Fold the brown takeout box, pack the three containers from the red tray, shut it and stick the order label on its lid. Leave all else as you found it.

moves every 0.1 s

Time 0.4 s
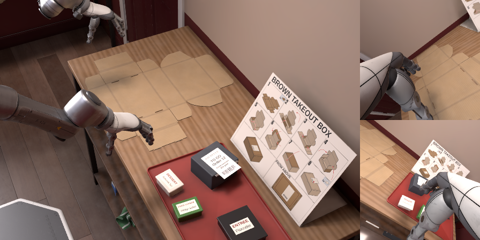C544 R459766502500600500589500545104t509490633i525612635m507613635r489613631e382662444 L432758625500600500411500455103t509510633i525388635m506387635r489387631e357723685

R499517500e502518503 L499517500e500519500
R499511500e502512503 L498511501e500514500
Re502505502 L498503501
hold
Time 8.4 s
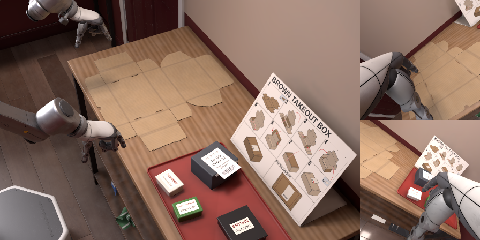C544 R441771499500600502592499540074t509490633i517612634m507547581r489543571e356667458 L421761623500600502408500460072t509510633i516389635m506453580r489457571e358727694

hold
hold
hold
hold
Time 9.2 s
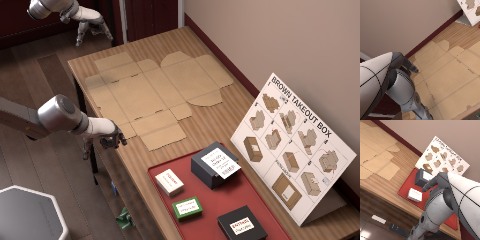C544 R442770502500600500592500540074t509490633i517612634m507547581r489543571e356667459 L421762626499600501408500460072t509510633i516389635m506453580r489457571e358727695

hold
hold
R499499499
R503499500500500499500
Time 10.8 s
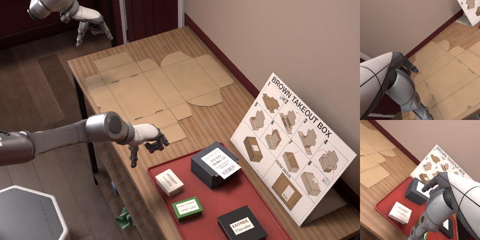C544 R474780506512599503583489554074t509490633i517612634m507547581r489543571e384706439 L421762626499600500408500460072t509510633i516389635m506453580r489457571e358727695

R530522544498487501500e552556511
R526522554498484502500e555556521
R521520563498482502500e555550531
R514519569498480502500e553546539
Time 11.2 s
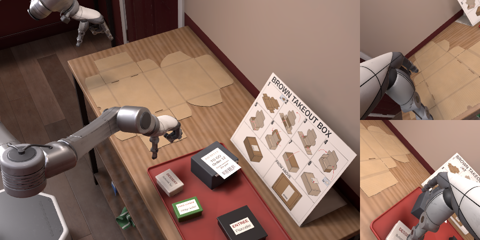C544 R488791528507600502569494573074t509490633i517612634m507547581r489543571e406728446 L421762627499600501408500460072t509510633i516389635m506453580r489457571e358727695

R507514575498478502500e550541546
R499511579498476503500e547539553
R492507582498475502500e543532558
R486504581499474502500
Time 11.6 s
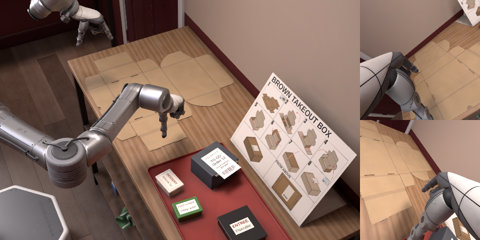C544 R490796555503600501545498589074t509490633i517612634m507547581r489543571e425743466 L421762627499600501409500460072t509510633i516389635m506453580r489457571e358727695

R481500578499474501500
R477496574500475501500
R473495568500476501500
R472494561500477501500
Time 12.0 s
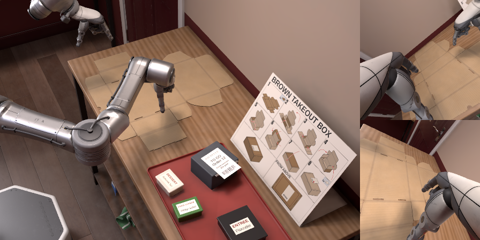C544 R481797590500600500506500600074t509490633i517612634m507547581r489543571e436749490 L421762627499600501408500460072t509510633i516389635m506453580r489457571e358727695

R472493553500479500500
R474493544500482500500
R477493535500486500500e506499537
R481494527501489500500e504499529
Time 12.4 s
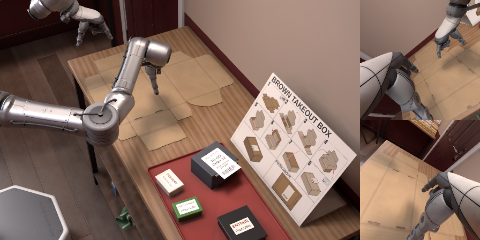C544 R471794609500600499479501598074t509490633i517612634m507547581r489543571e440750508 L421762627499600500408500460072t509510633i516389635m506453580r489457571e358727695

R487495518501492500500e502499520
R492498509
R497499503500499500500
hold
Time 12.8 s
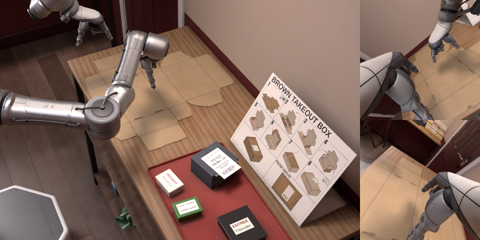C544 R468793615500600500472500596074t509490633i517612634m507547581r489543571e441749512 L421762627499600500408500460072t509510633i516389635m506453580r489457571e358727695

hold
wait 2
R498498499
R497498499
hold
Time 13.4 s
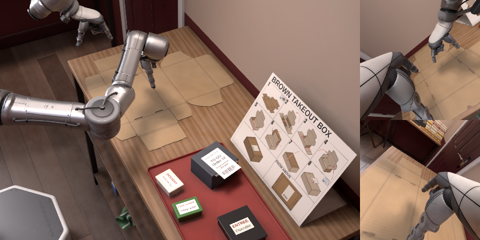C544 R467793614500600500472500596074t509490633i517612634m507547581r489543571e441749512 L421762627499600500408500460072t509510633i516389635m506453580r489457571e358727695

hold
hold
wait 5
R498519503t500503501i499495502 L496523495502501496500t501497501i500501501
R496539506500500499500t501506501i499492502 L493548490503501492500t501494501i500505501
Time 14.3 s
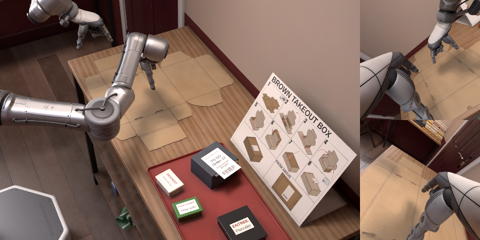C544 R467795615500600500472500596073t509490633i517611634m507547581r489543571e440750512 L421765626501600501408502460072t509510633i516389635m506453580r489457571e358729695

R496551507 L492563488504501490500t502491501i500508501
R497548507t501504500i500496500 L492562488504501489500t502490500i500509500
R496542507t500503500 L491561487504502489500t502491500i500510500e503547492
R495535505t500509501i501492501m500500499r500500499 L491561487504502489500t502491498i500510497e501546491
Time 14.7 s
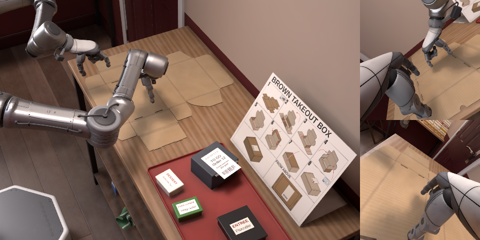C544 R466817618500600500472500596062t510498634i516603636m507547581r489543571e439761515 L419793621518598508409519463052t511496634i516403636m506453580r489457571e360749693

R496525503t500499500i500500499r500501500 L492560488504502490500t502491495i500510494e499546490
R497519503t500502500i500497500 L493559490503501491500t503490492i500510491e497545489
R499516502t500497499i500504499r500500501 L497549493502501494500t502491491i499504495e496535492
R499514500m500500501 L500535498501501497500t501496495i500504495e495523496
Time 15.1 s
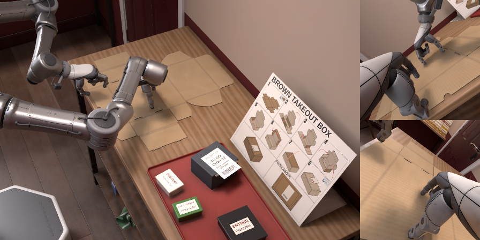C544 R466826619500600500472500596059t510499634i516602635m507547580r489544571e437766517 L417816617528595511411530465033t514483625i516414627m506453580r489457571e360766688

R499513500i500503500 L501518500t501497496i500503496e496511499
R498514499 Lt500498502i501504500e498503501
R498515499 Lt500488500i501512498m500500498r500500498
Ri500503499 Lt500500499i500500499m501500500r501500500
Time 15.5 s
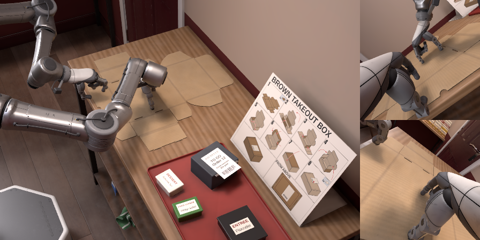C544 R466826619501600501472499596060t510498634i516601636m507547581r489543572e437768518 L417818617529595511411531466027t514480625i517420625m506453580r489456571e359769688

R499515499t500501500i500504499 Lt499498500i500502499r501500500
R499515499 L501500501t499505498i499494500m500500501r500500501
Ri500505500
Ri500506500
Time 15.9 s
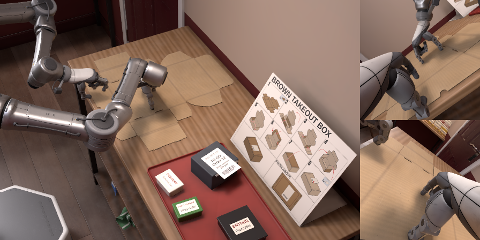C544 R466826619501600502472499596061t510498633i516601636m507547581r489543572e437768518 L417818617529595511411531466029t514481622i516418624m507453580r489457571e359769688

Rt500502501
hold
Ri499506499
Rt500504501i500502500
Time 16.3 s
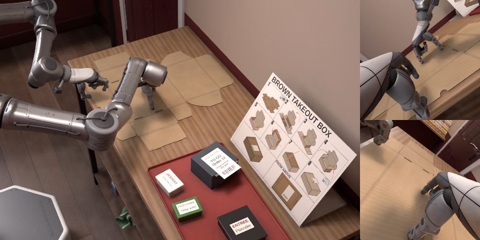C544 R466826620501600501472500596063t510497634i516605636m507547581r489543572e437768518 L417818617529595511411531466030t514481622i516418624m507453580r489456571e359769688

Rt500511501i500492501m500500498r500500498
Rt501521501i501481502m500500496r500500497 L501500501
R499516499t502533500i502468501r500500497
R499518498t502535499i502467500m500500497r500500497
R499520498t501532500i501470501m500500497r500500497
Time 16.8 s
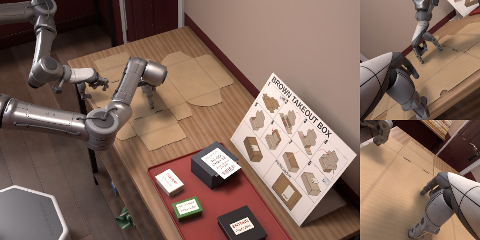C544 R466826620501600501472499596054t511504635i516599637m507547576r489543568e437768518 L417818618529595511411531466030t514481622i516418624m507453580r489456571e359769688

Rt500524499i501477500m500500497r500500497
Rt500513500i501486500m500500497r500501497
Rt499507500i500493500m500500497r500501497
Rt499503500i500498500m500500497r500501497
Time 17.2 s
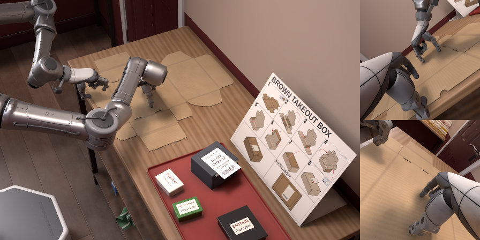C544 R466826620501600501472499596048t511507635i516594637m507547573r489544564e437768519 L417818617529595511411531466030t514481622i516418624m507453580r489456571e359769688

R499522496t499499500i500502500m500500497r500501497 L501506500
R499523496t499497500i500504500m500501498r500501499 L501518500
Rt499496500i500505500m500500501r500500501 L502524501e497511497
Rt499495499i500506499m500500503r500500503 L503521502e498507498
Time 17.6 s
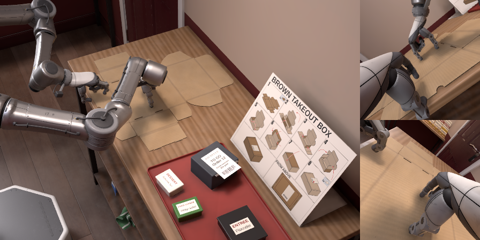C544 R466826620501600501472499596048t511507635i516594637m507548570r489545562e437768519 L418824617529595511411531466030t514481622i516418624m507453580r489456571e358772688

Rt499494500m500499504r500499504 L505512502
Ri500507499m500500504r500499504 L506506503
Rt499494500m500500503r500499503 L508502504
Rm500500503r500500502 L511501505
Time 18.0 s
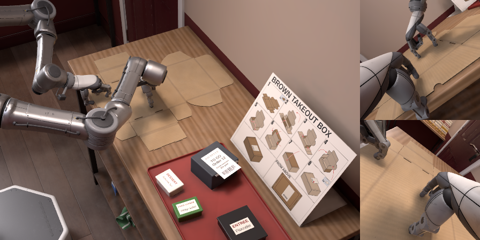C544 R466826620501600501472499596048t511507635i516595636m507547575r489544566e437768519 L419827618529595511411531466030t514481622i516418624m507453580r489456571e358772688

Rt499493499i500508499r500500502 L511500505
Rm500500502 L508501504
L505501504t501494500
Rm500500501r500500501 L504500503t501491500
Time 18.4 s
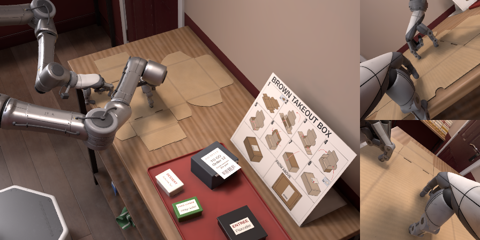C544 R466826620502600501472499596048t511507634i516595636m507547577r489544569e437768519 L422827619528595511411530466036t513488622i516418624m507453580r489456571e358772688

L503498503t502489500
Rm500500501 L503495503t502488500
L504491503t502486499
L505488504t503485499
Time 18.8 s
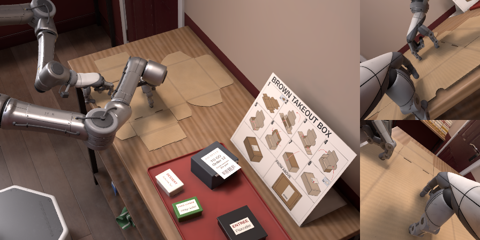C544 R466826620502600501472499596048t511507634i516595636m507547578r489544569e437768519 L422825619528595511411530465036t513488623i516418624m507453580r489456571e358771688

L506485505t503484498e503486503
L508482505t503483497
L511480505500500499500t503482497
L513482506t502487498
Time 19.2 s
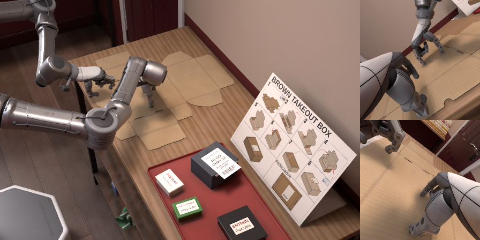C544 R466826620501600501472500596049t511507634i516596636m507547579r489544569e437768519 L424818621529595511411531465022t516474621i516418624m507453580r489456571e359766689

L512484506t499504501
L512486506t498509501
L502489503
L482492497t499504500e498496503
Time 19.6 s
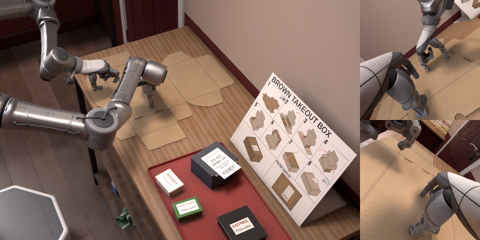C544 R466826620501600501472500596049t511507634i516596636m507547579r489544569e437768519 L428812623529595511411531465028t515479622i516418624m507453580r489456571e359762691

L468507496e494507503
L467530500e487522504
L475542507e483527505
L487536512501500499500e483520507
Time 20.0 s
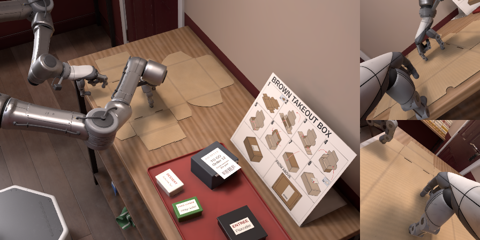C544 R466826620502600501472500596049t511507634i516596636m507547579r489544569e437768519 L415821623529595511412531465029t515481622i516418624m507453580r489456571e355768693

L499522515501500498500e487509507
L510510515501500497500e492501506
L517496513501500497500e498492505
L521482512e502482506
